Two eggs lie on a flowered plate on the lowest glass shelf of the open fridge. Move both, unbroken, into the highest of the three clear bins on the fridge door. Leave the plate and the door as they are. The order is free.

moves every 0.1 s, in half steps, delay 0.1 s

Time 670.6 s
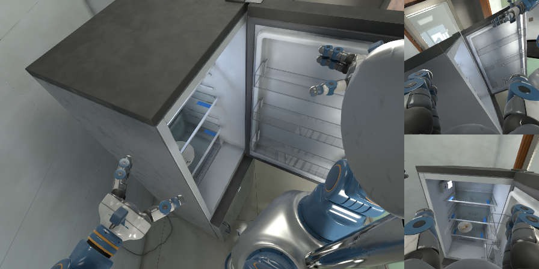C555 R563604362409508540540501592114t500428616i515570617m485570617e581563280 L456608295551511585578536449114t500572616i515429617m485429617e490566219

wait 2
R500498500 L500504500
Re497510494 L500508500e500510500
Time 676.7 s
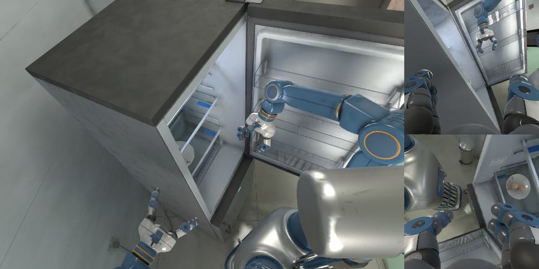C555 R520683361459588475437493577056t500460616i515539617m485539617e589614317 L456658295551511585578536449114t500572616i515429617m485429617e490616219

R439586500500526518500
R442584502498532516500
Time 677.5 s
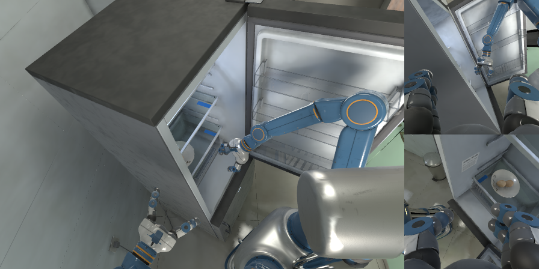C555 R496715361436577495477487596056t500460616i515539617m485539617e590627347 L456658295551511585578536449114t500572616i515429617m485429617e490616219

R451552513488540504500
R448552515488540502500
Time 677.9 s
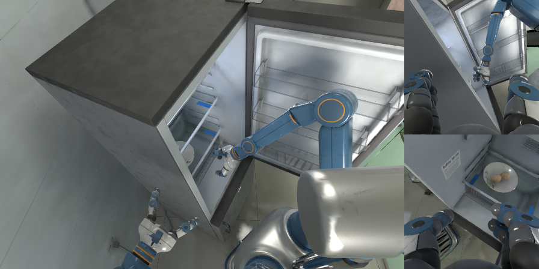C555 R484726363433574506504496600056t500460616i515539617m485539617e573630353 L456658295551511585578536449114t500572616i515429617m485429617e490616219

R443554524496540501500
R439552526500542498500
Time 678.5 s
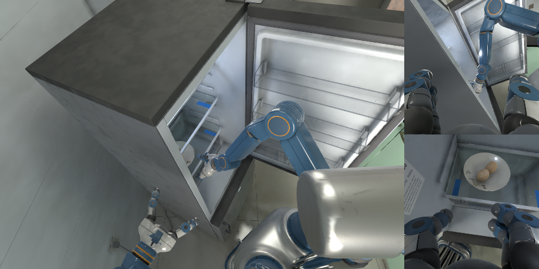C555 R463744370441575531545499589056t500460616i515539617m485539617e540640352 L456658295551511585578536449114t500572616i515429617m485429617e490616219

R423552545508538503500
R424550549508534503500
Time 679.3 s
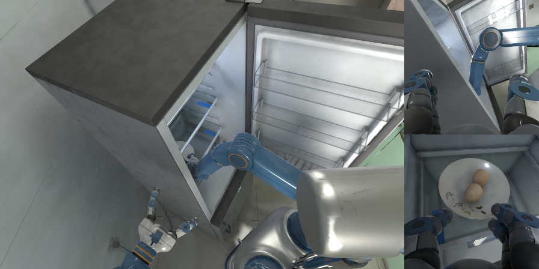C555 R439761384454569555573494568056t500460616i515539617m485539617e511662341 L456658295551511585578536449114t500572616i515429617m485429617e490616219

hold
R500498502
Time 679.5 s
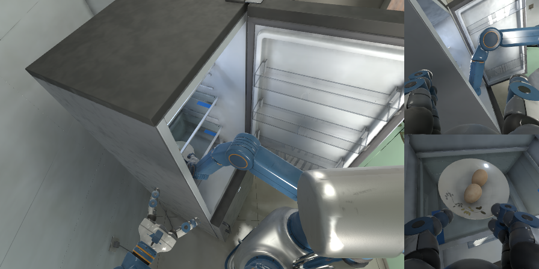C555 R439761384454569556573494568056t500460616i515539617m485539617e511662341 L456658295551511585578536449114t500572616i515429617m485429617e490616219

R499500504
R489514520502502500500
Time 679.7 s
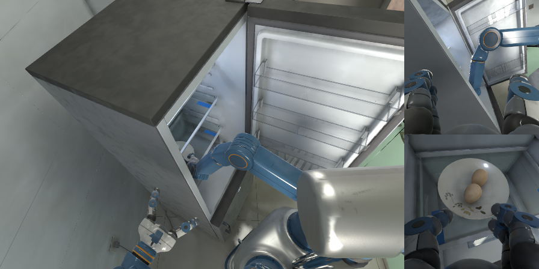C555 R439760384455570556573493568056t500460616i515539617m485539617e511662341 L456658295551511585578536449114t500572616i515429617m485429617e490616219

R477528537504502497500
R469534542501502496500
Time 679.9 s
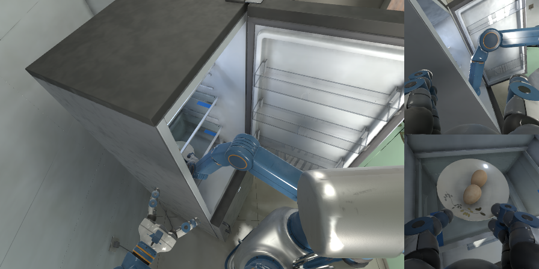C555 R438762386455569556574493567056t500460616i515539617m485539617e510664341 L456658295551511585578536449114t500572616i515429617m485429617e490616219

R467532539501502496500
R470530534
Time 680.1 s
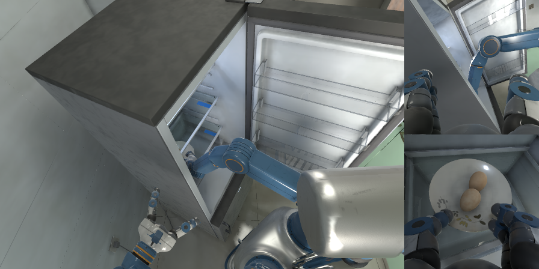C555 R435766390457570557574491567056t500460616i515539617m485539617e507671341 L456658295551512585578536449114t500572616i515429617m485429617e490616219

R473526528
R481518521
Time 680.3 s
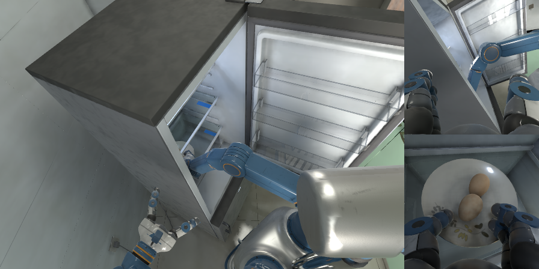C555 R431769394458570558574490566056t500460616i515539617m485539617e505677341 L456658295551511585578536449114t500572616i515429617m485429617e490616219

R486512514t500502500i500497500m500497500
R491506509t500508500i500492500m500492500
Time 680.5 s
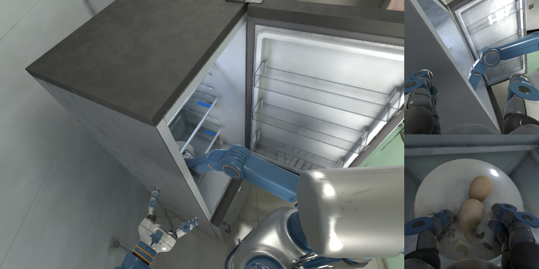C555 R429771397458570558574490566056t500460616i515539617m485539617e505682342 L456658295551512585578536449114t500572616i515429617m485429617e490616219

R494502503t500512500i500488500m500488500
R498500500t500512500i500488500m500488500
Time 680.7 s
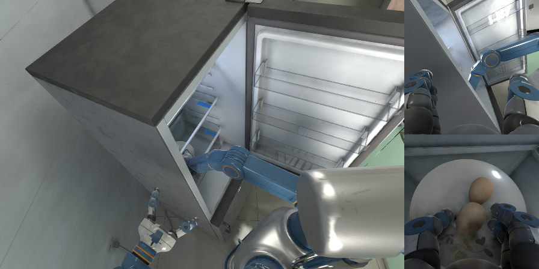C555 R428772398458570558574490566052t500462616i515537617m485537617e505684342 L456658295551511585578536449114t500572616i515429617m485429617e490616219

Rt500512500i500488500m500488500
Rt500500499i500500499m500500499
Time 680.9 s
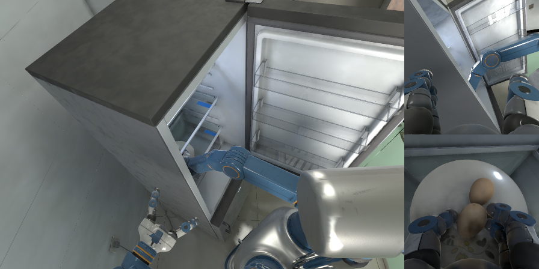C555 R427772398458570558574490566038t500469616i515530617m485530618e505685342 L456658295551511585578536449114t500572616i515429617m485429617e490616219

Rt500502498i500500499m500498498
Rt500504497i499499498m500496497
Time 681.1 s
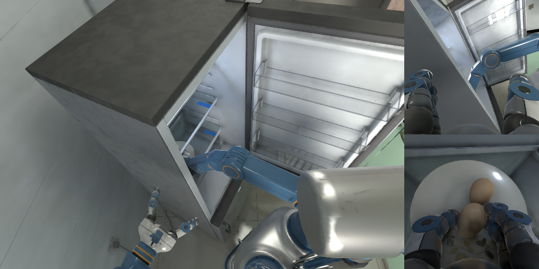C555 R428772398457570558574490566036t500470617i516528618m485530619e505685342 L456658295551511585578536449114t500572616i515429617m485429617e490616219

R500500500
Rt500506499i499496499m501494499
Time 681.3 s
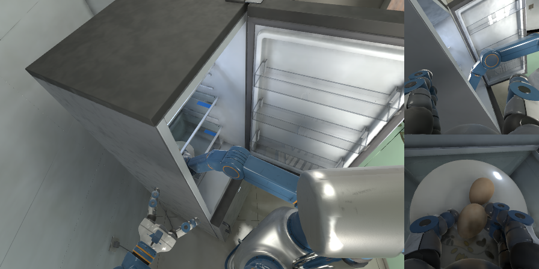C555 R428772398458570558574490566037t500470615i515529617m484530617e505685342 L456658295551511585578536449114t500572616i515429617m485429617e490616219

Rt500505499i500496499
R502498498
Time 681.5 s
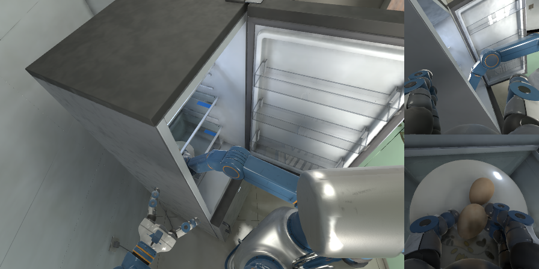C555 R427772398457570558574490566036t500470615i515529617m484530617e505685342 L456658295551511585578536449114t500572616i515429617m485429617e490616219

R505488495t500505498
R511476488
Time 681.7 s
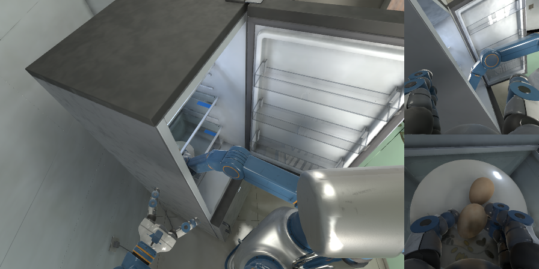C555 R428772398458570558574490566036t500470616i516528617m484530618e505685342 L456658295551511585578536449114t500572616i515429617m485429617e490616219

R523468475
R532466467
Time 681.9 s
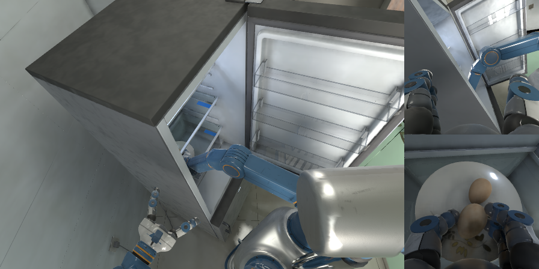C555 R429769396457570558574490566036t500470615i516528617m484530618e505681342 L456658295551511585578536449114t500572616i515429617m485429617e490616219

R523478479
hold
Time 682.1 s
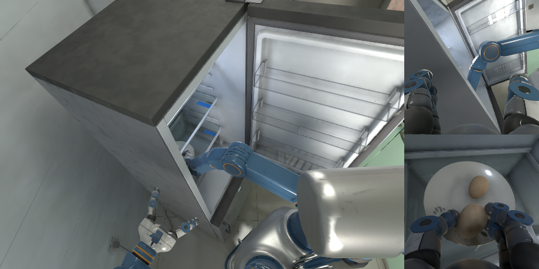C555 R433766393457569558574490567036t500470615i516528617m484530618e506674340 L456658295551511585578536449114t500572616i515429617m485429617e490616219

hold
R500500500
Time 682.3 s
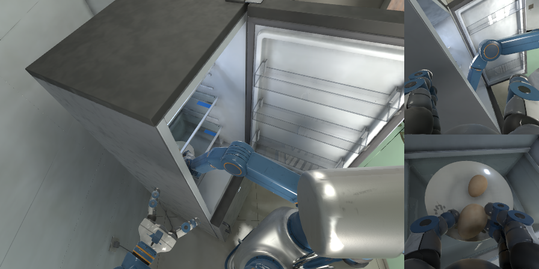C555 R433766392457570558574490566036t500470615i516528617m484530618e506673340 L456658295551511585578536449114t500572616i515429617m485429617e490616219

R503496496
R521482477
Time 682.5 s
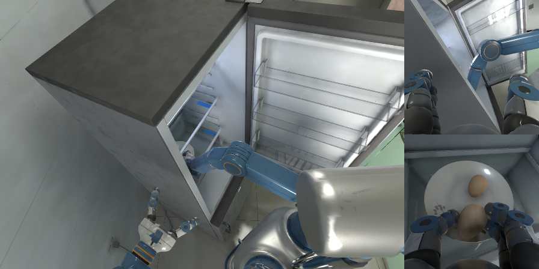C555 R433766392458570558574490566036t500470615i516528617m484530618e506673340 L456658295551511585578536449114t500572616i515429617m485429617e490616219

R541468456i498497499m502494497
R557458446498494498500
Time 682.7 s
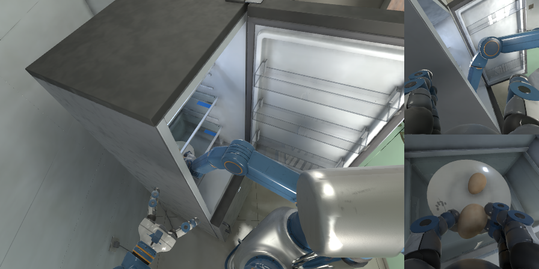C555 R436763389457570558574490566036t500470615i516528617m484530618e507670340 L456658295551511585578536449114t500572616i515429617m485429617e490616219

R571452442496488497500
R580448447491480495500
